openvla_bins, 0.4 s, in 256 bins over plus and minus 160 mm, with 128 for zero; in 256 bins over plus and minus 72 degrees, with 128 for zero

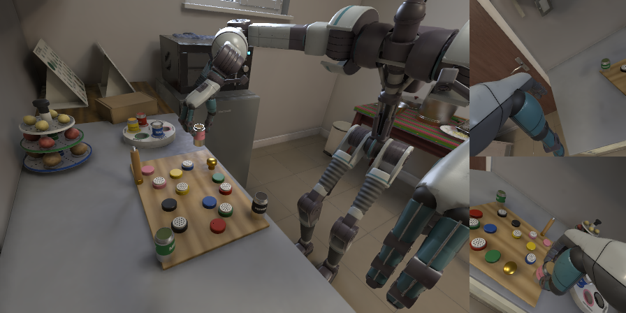R -126 -96 816, -9 85 53, -81 24 -53, 32, tips 22 31 153, 30 84 154, 5 82 155. L 222 118 293, -10 84 53, 78 -26 56, 119, tips 22 14 152, 30 -130 154, 6 -130 154. Base. Camera 1311, 10 -84 -53

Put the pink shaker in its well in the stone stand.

82 92 176 127 135 133 35 129 135 125 128 124 126 128 127 127 128 128 128 128 128 128 255 128 128 128 128 128 128 128 128 128 128 128 128
